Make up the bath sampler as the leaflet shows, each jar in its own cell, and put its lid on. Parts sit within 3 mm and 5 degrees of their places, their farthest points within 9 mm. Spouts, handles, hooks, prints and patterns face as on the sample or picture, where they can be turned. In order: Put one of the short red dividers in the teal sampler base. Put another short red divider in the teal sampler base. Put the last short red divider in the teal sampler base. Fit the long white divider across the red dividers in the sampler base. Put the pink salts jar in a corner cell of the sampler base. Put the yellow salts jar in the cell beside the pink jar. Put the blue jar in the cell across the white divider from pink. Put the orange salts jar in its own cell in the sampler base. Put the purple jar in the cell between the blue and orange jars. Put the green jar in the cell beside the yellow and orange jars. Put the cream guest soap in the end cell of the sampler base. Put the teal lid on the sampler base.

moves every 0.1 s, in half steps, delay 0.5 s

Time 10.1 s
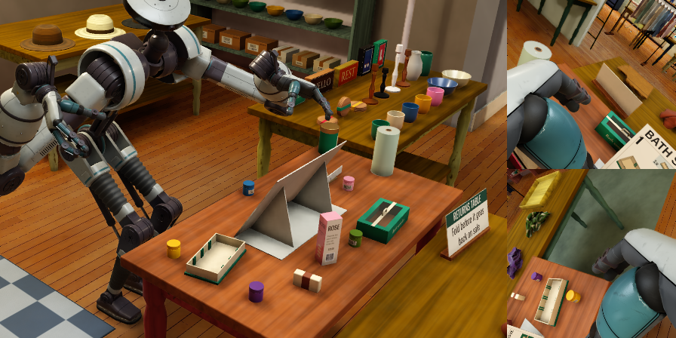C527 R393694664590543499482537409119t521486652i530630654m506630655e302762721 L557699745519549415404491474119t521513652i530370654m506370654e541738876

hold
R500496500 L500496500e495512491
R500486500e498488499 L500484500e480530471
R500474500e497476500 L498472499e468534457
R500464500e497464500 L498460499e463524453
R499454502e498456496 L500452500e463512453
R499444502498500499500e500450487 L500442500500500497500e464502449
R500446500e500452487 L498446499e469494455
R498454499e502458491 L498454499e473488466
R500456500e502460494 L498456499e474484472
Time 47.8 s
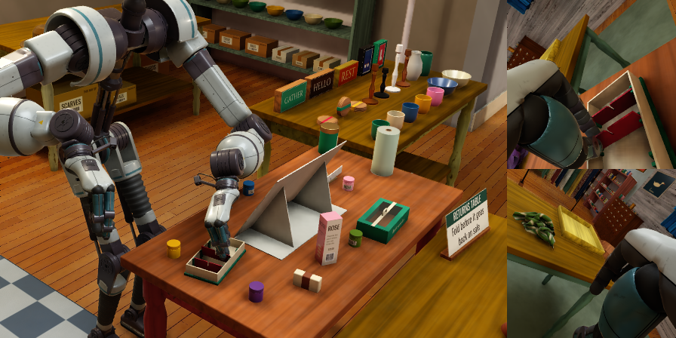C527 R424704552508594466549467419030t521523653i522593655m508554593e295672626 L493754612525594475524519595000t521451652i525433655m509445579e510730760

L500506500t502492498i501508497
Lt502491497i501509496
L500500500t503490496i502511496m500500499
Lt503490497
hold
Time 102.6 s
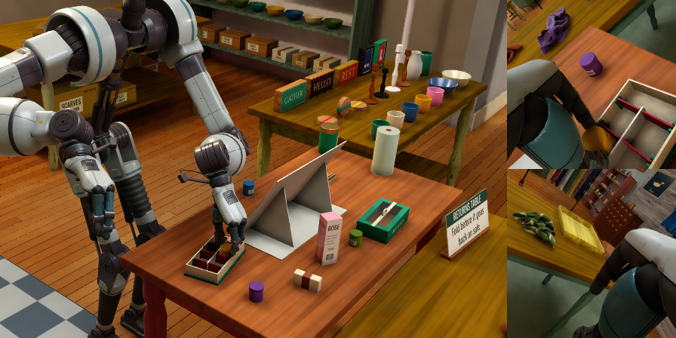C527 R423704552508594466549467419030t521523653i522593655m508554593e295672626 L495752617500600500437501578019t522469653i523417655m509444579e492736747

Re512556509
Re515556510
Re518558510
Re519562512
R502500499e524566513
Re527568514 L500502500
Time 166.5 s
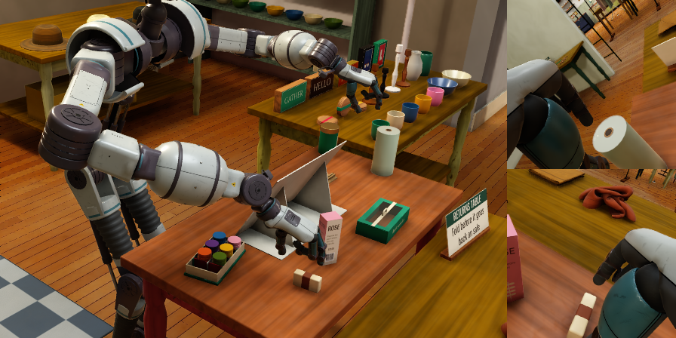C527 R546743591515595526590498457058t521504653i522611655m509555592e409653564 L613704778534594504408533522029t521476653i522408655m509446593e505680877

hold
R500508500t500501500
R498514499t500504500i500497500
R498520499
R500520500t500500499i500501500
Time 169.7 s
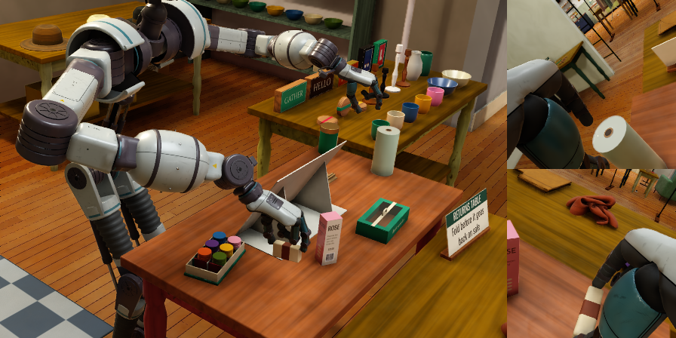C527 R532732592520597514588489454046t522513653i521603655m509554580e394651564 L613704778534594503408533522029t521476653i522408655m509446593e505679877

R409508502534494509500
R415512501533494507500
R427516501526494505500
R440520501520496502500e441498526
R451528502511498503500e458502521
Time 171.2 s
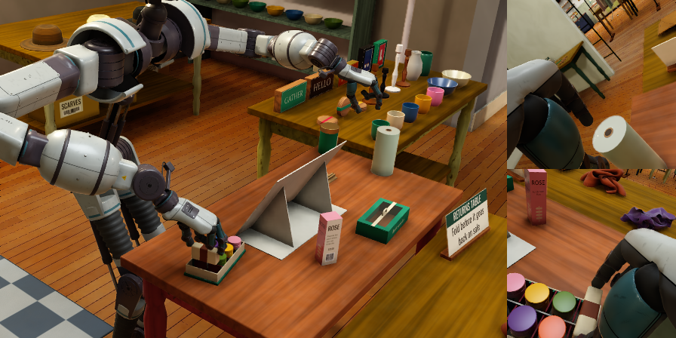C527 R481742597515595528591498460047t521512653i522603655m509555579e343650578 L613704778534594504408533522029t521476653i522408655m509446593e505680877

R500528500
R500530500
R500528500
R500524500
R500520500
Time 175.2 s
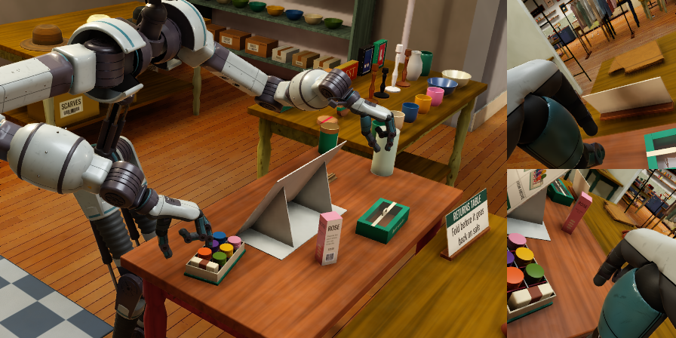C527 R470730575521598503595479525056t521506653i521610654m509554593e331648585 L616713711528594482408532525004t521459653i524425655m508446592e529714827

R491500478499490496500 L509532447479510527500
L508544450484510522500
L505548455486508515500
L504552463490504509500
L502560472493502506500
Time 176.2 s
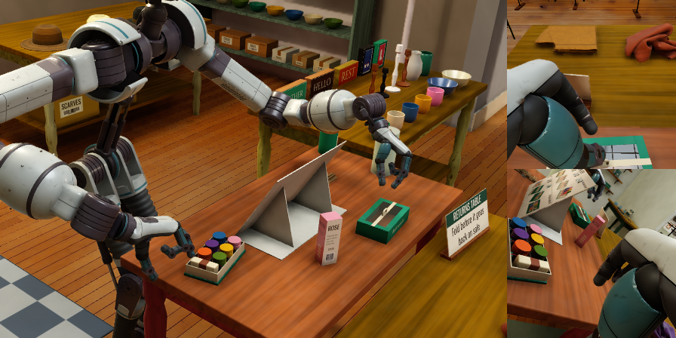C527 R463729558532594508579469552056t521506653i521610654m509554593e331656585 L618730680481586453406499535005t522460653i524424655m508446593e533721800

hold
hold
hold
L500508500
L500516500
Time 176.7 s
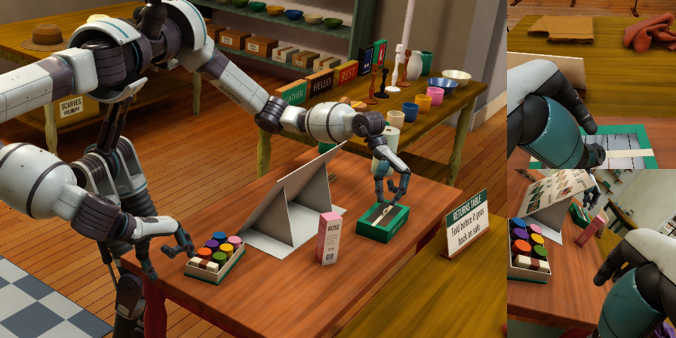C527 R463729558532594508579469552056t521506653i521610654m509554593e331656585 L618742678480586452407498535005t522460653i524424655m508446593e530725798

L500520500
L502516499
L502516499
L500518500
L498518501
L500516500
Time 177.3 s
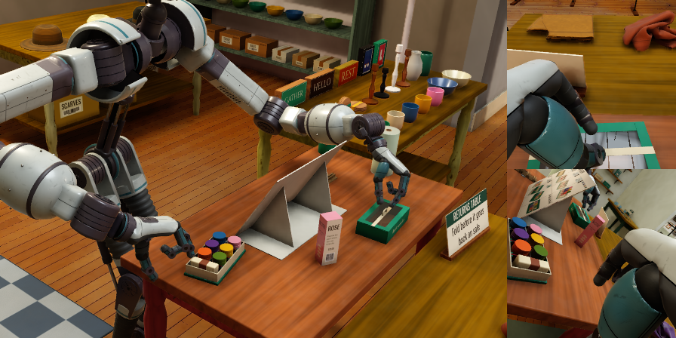C527 R462729558532594508579469552056t521506653i521610654m509554593e331656585 L618744678480586452407498536005t522460653i524424655m508446593e530726798

L500510500
hold
hold
Lt500496500i500503500
Lt500495500i500505500
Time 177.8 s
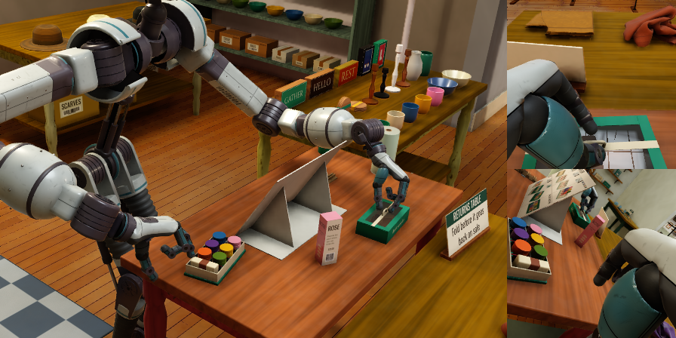C527 R463729558532594508579469552056t521506653i521610654m509554593e331656585 L618749678480585452407498536005t522460653i524424655m508446593e528727798

Lt499495500i500505500
Lt500495500i501505500
Lt500495500i501505500
Lt500495500i501505500
Lt500499499i500502499
Lt500494498i501506498m500500498
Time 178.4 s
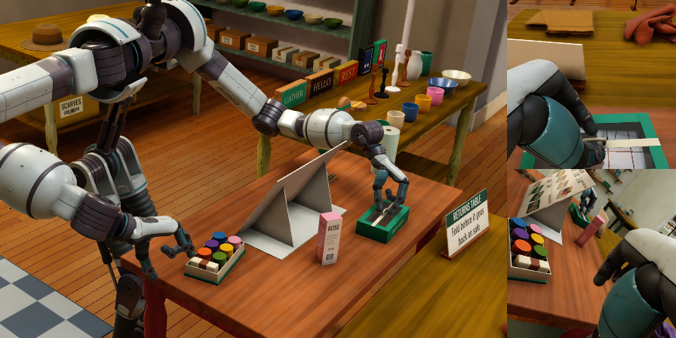C527 R462729558532594508579469552056t521506653i521610654m509554593e331656585 L618750678480585452407498536001t522458653i524426655m508446593e528728798

Lt501489496i502511496m501501496
Lt501488496i502512496
L500492500t501488496i502512496m500500496
L500478500m500500496
L500458500t501493498i501508498m500500496
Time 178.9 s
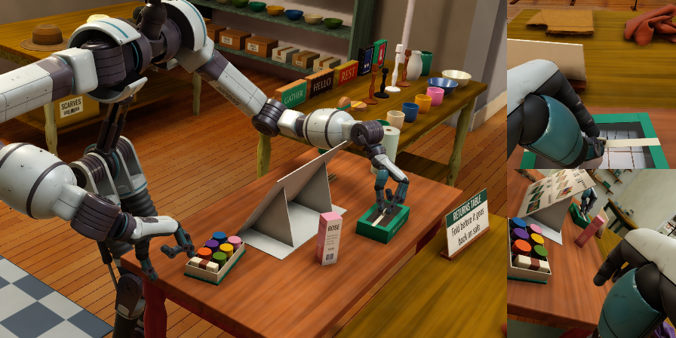C527 R462729558532594508579469552056t521506653i521610654m509554593e331656585 L618750678480585452407498536000t522453654i525431656m508446593e528728798

L500440500t500494498i500506498m500500496
L499420498500498500500t501493498i501508497m500500496
L499402498t501491497i501509496m500500496
L496394499501498502500t502489496i502510496m500500496
L493388498501498502500t502488496i502512496m500499497e532460497
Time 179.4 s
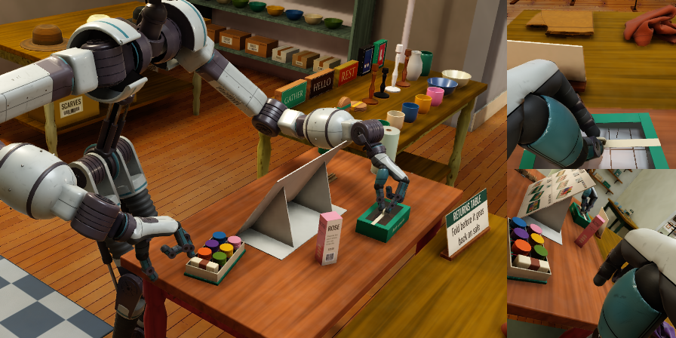C527 R463729558532594508579469552056t521506653i521610654m509554593e331656585 L618748678480585452407498536000t522452653i525432655m509446587e528727798

L486390494500498500500t502487496i502513496e532460495
L479392492500498500500t502486496i502514495m500498499e529462491
L468392491500496500500e526464488
L459396489e523466487
L447404485501498502500e520470484
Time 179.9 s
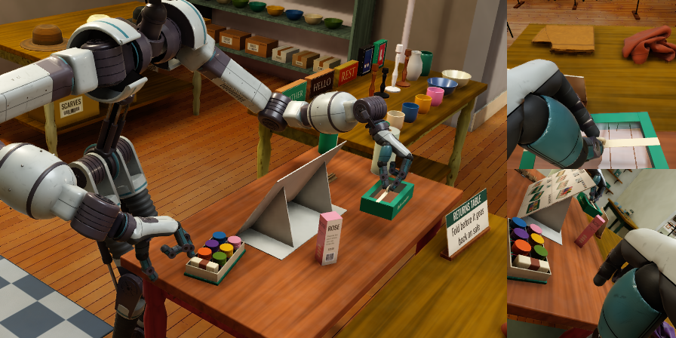C527 R463729558532594508579469552056t521506653i521610654m509554593e331656585 L617729678481585452406499534000t521452653i525432655m509446582e534721797

L437412479501498502500e517474480
L425424474500498500500e515480479
L414438472500498500500
L406454472501498502500
L399466470501498502500
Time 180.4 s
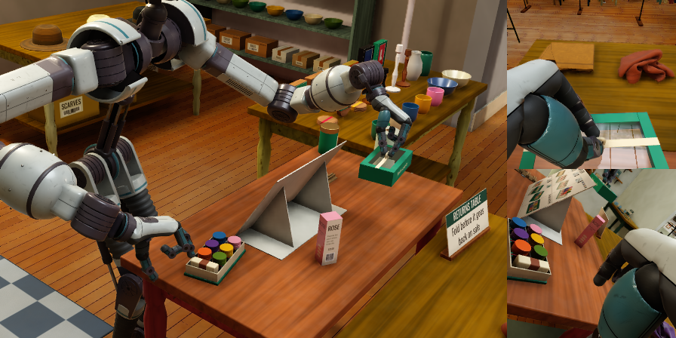C527 R463729558532594508579469552056t521506653i521610654m509554593e331656585 L611700676483585451405499531000t521452653i525432655m509444579e541711795

L395480469501498502500
L394488467
L394494467501498502500
L393496465
L393498465
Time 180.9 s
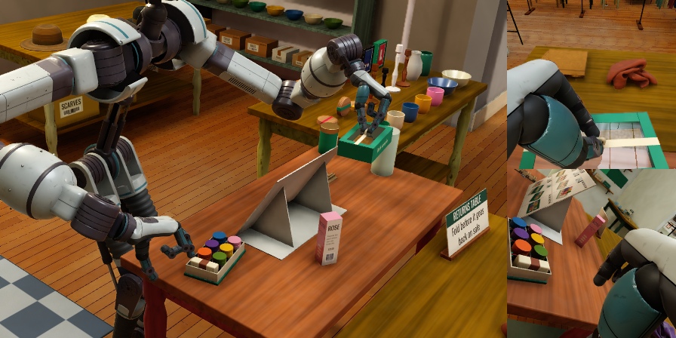C527 R463729558532594508579469552056t521506653i521610654m509554593e331656585 L589678669484585450404499528000t521452653i525432655m509444579e545707789

L393496465502500499500e495502449
L395498463500498500500e506482457
L397502458501498502500e525452472
L401508455501498502500e537430476
L404512452e538418472
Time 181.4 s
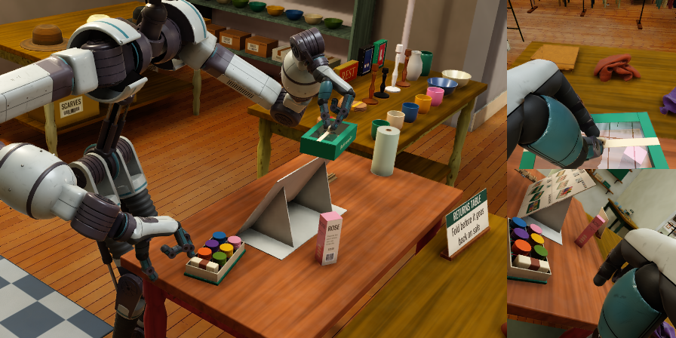C527 R463729558532594508579469552056t521506653i521610654m509554593e331656585 L561675661485585449403498526000t521452653i525432655m509444579e543710779

L407518447501498502500e526430455
L409522440e515438439
L413526434501498502500e508440431
L419530432e508428431
L423540433e509418433
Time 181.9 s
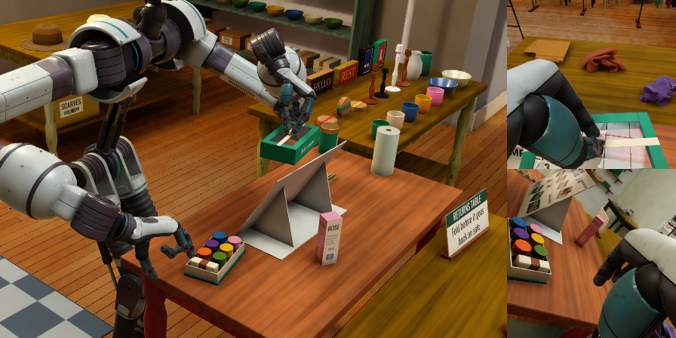C527 R462729558532594508579469552056t521506653i521610654m509554593e331656585 L533675651487585449403499524000t521452653i525432655m509444579e547702769

L429550438500498500500e505416434
L437564444e494446437
L448574451e481494445
L457580463501500502500e477534459
L471576473e477542473
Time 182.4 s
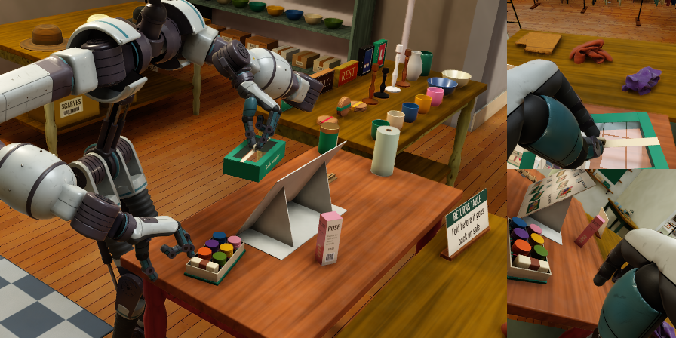C527 R463729558532594508579469552056t521506653i521610654m509554593e331656585 L509682634487585449402498521000t521452653i525432655m509444579e551683753

L478572482e481540485
L484572488e485540492
L487576491500498500500e486540496
L491576492t502491497i501509497e485538500
L494574493t502492497i501508497e482554510
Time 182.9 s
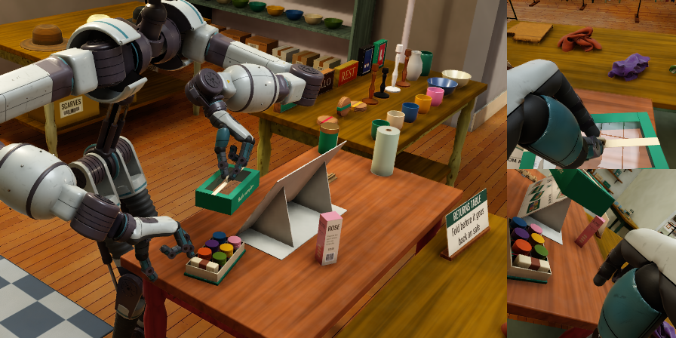C527 R462729558532594508579469552056t521506653i521610654m509554593e331656585 L493700620488585449402498520000t521452653i525432655m509444579e548675737

L495576497t502490497i501509497
L498568501t502489496i502511496
L501546502t502490497i502510497
L501530502t502492498i501508498
Lt502491497i501510497
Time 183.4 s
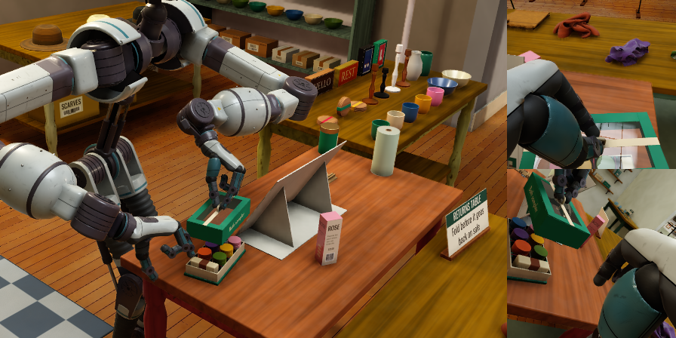C527 R463729558532594507579469552056t521506653i521610654m509554593e331656585 L488720616488585449402498519000t522452653i525432655m509444579e544686735

Lt502489497i501511496
Lt502487496i502512496
Lt502486495i502513495
L498504501500502500500
L496512501499504498500e502500501
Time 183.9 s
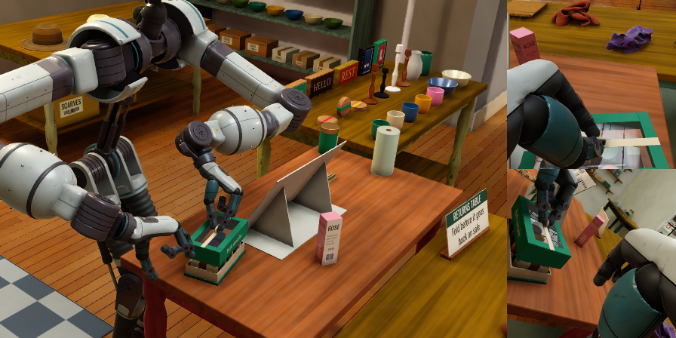C527 R463729558532594507579469552056t521506653i521610654m509554593e331656585 L488735616488585449402498519000t522452653i525431655m509444579e541697737

L497520503e501502502
L498522501e499506502
L500516500
L500510500
hold
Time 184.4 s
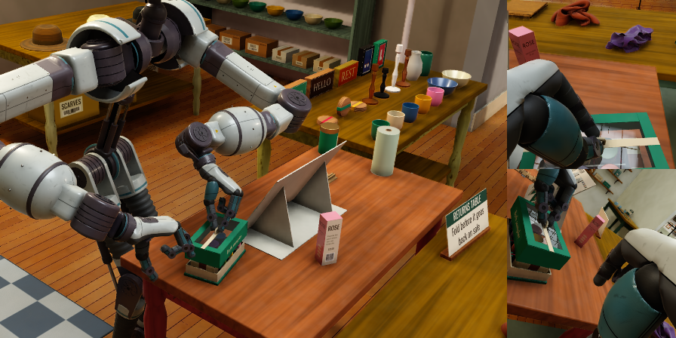C527 R463729558532594508579469552056t521506653i521610654m509554593e331656585 L488736616488585449402498520000t522452653i525432655m509444579e541697738

hold
hold
L501498502499500502500
L507496502500500506500
L511494503499500511500
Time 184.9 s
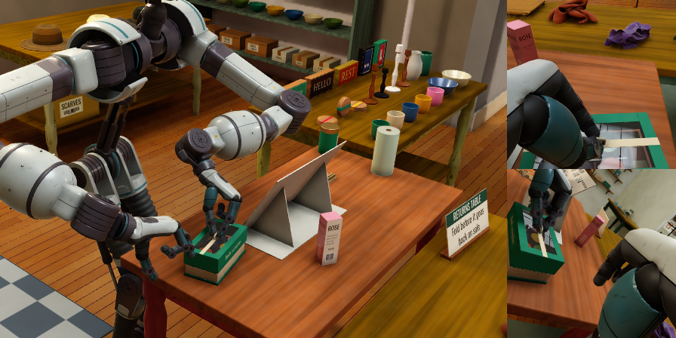C527 R463729558532594508579469552056t521506653i521610654m509554593e331656585 L487740616488585449402499521000t522452653i525432655m509444579e540698738

L511492503499500511500
L509494502499500511500
L506498500
L502506499
L498512501
L496510499
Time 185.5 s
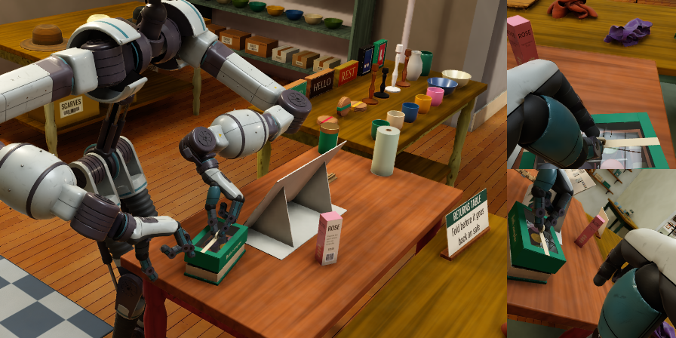C527 R462729558532594508579469552056t521506653i521610654m509554593e331656585 L489739616484584448402494521000t522452653i525432655m509444579e541699741

L495506497
L496504499e499498496
L498506501e501498498
L498506499499500498500e499500496
L496510499501500496500e496502493
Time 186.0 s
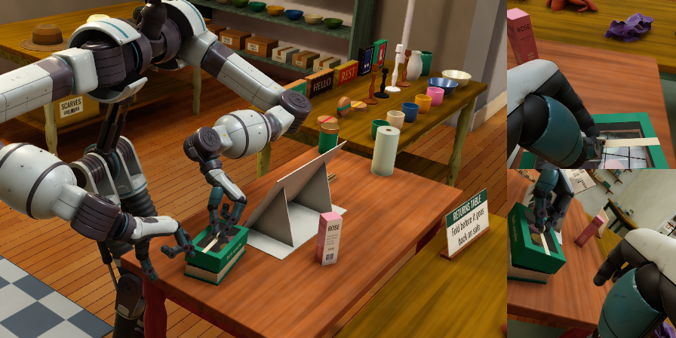C527 R462729558532594508579469552056t521506653i521610654m509554593e331656585 L489740616480583448403490521000t522452653i525432655m509444579e541700743

L496510499500500494500e495500489
L494512500502500491500
L494512500502500491500
L496512499500500494500
L498514501501500496500
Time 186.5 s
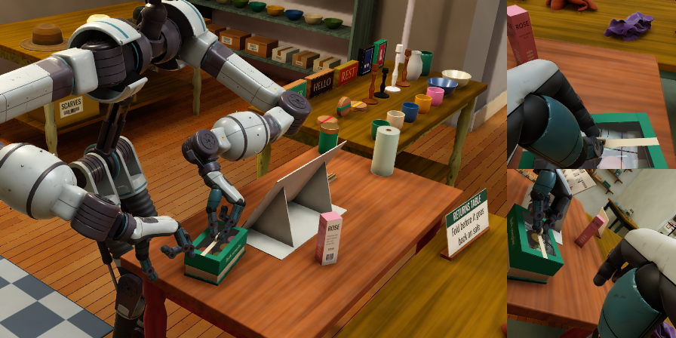C527 R463729558532594508579469552056t521506653i521610654m509554593e331656585 L488742616481583448403491521000t522452653i525432655m509444579e541700742

L500512500
L500512500
L500512500
L500512500
L500512500
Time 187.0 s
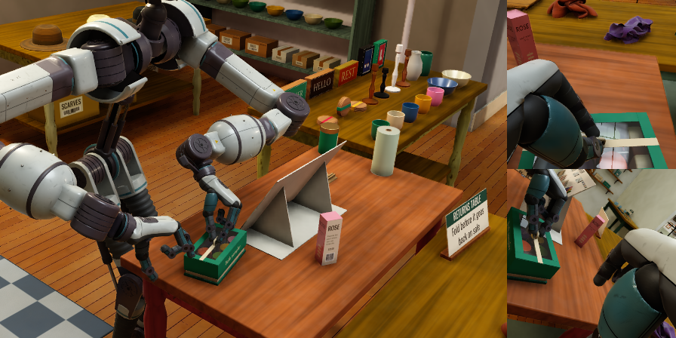C527 R462729558532594508579469552056t521506653i521610654m509554593e331656585 L487745616487585449402498521000t521452653i525432655m509444579e540701740

Le499498498
hold
hold
L500500500
hold
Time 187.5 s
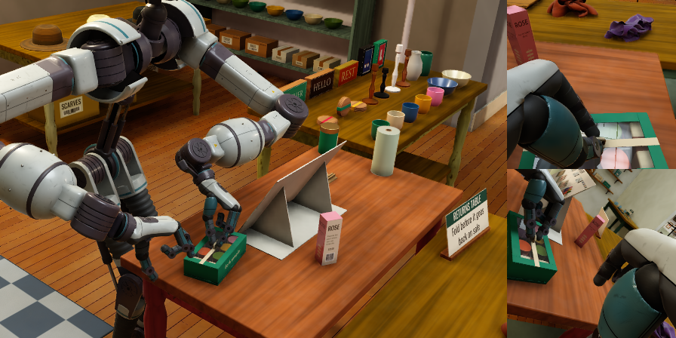C527 R463729558532594508579469552056t521506653i521610654m509554593e331656585 L487748616488585449402498521000t522452653i525432655m509444579e539702740

hold
hold
Lt503489497i502512496
Lt501495499i501505499
Lt500501500i500499500
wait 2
Lt500501500i500499500
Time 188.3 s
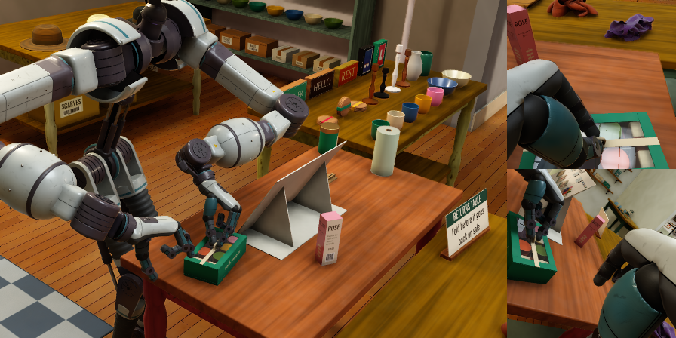C527 R463729558532594508579469552056t521506653i521610654m509554593e331656585 L487748616488585449402498521000t522452653i525431655m509444579e539702740

Lt500502500i499498500
Lt500507500i499494500m500500502
Lt500512500i499490499m500502505
Lt500515500i499490500m500502509
Lt499513500m500501505
Lm500500503
Lt500499500m500500503
L500492500t500496500
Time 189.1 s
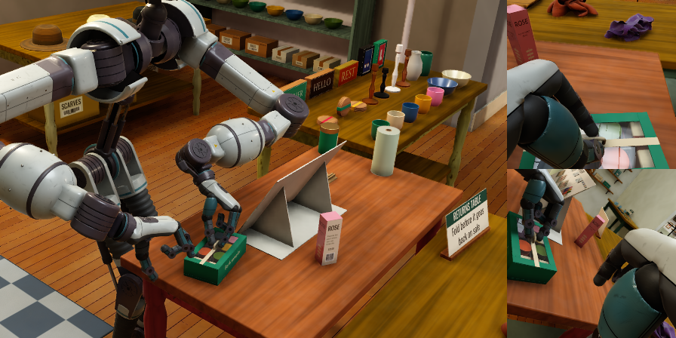C527 R463729558532594508579469552056t521506653i521610654m509554593e331656585 L487748616488585449402498521000t522455653i524428655m509444579e539702740

L499480498t500498500i499497500m500500503
L499458498499500498500t500503500i499494499m500500503e507478489
L500436500501500498500t500507500i499492499e511466486
L504414505503500495500t500508500i499492500m500500502e515454487
L508406514505502494500t500505500e520444490
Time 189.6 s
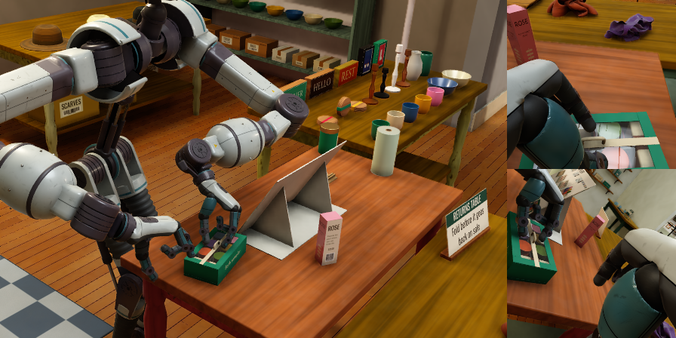C527 R462729558532594508579469552056t521506653i521610654m509554593e331656585 L487748616488585449402498521017t521470653i523418655m509446588e539702740

L519406528508502491500e527440500
L529412541509502487500e531438512
L535422554508502485500e533436526
L542434565510502484500e534438538
L547444572511502486500e535444552
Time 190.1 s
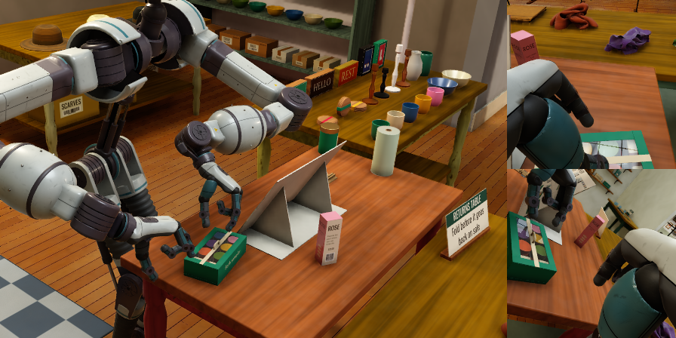C527 R463729558532594508579469552056t521506653i521610654m509554593e331656585 L488732617490586450402501521027t521475653i522409655m509446592e541695738

L552450576509502489500e533450569
L555454578504502493500e533458588
L553458578501504496500e529464604
L549460573499506498500e523470604
L543464566501504498500e518470593
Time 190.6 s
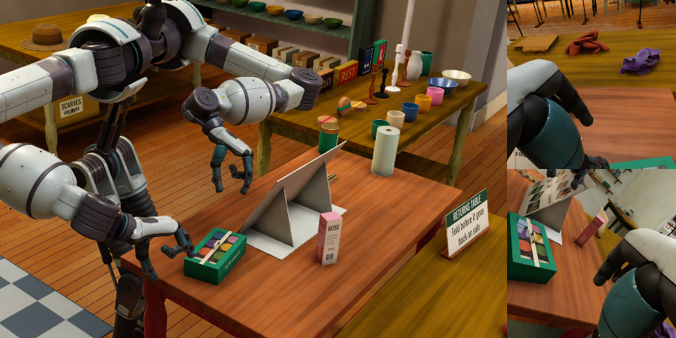C527 R462729558532594508579469552056t521506653i521610654m509554593e331656585 L497711631500590456403511524029t521476653i522408655m509446592e549679742

L533474548501502498500e510478568
L522482531501502498500
L510494514
hold
L500498500
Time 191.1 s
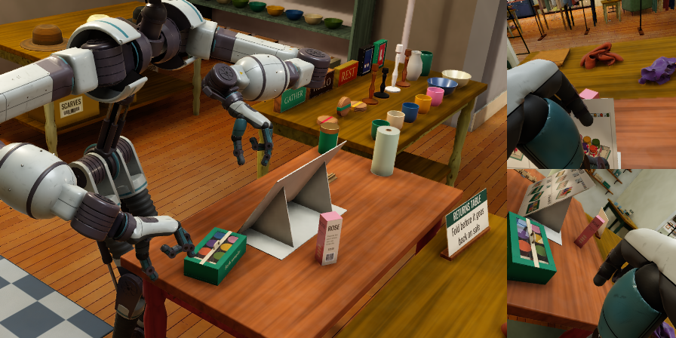C527 R463729558532594508579469552056t521506653i521610654m509554593e331656585 L511700651503591458405516527029t521476653i522408655m509446592e557668766

hold
hold
hold
hold
hold
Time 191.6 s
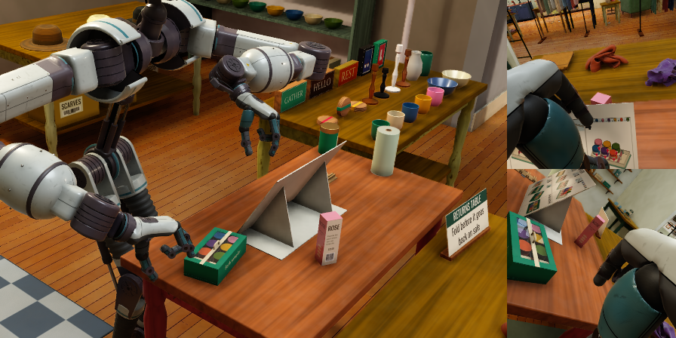C527 R462729558532594508579469552056t521506653i521610654m509554593e331656585 L515696657504591459406517528029t521476653i522408655m509446592e559665777

hold
hold
hold
hold
hold
